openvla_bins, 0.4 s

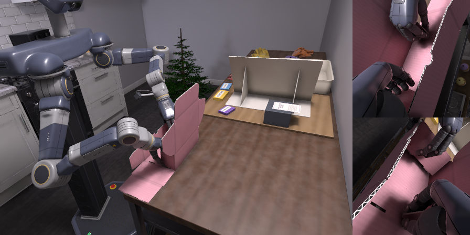R -47 173 858, 25 88 39, 55 -47 69, 0, tips 16 38 124, 21 50 125, 4 51 123, -13 50 121, -27 51 109. L -27 55 996, 16 82 55, -39 -46 80, 58, tips 16 -9 124, 21 -82 125, 4 -83 126, -13 -81 121, -28 -85 109. Base. Camera 587, -8 -87 -49

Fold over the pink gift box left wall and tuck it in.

128 128 128 128 128 128 0 128 128 128 128 128 128 128 128 128 128 128 128 128 128 128 118 124 143 131 170 152 148 128 128 129 128 128 128 128 128 128 128 127 129 128 128 128 128 128 128
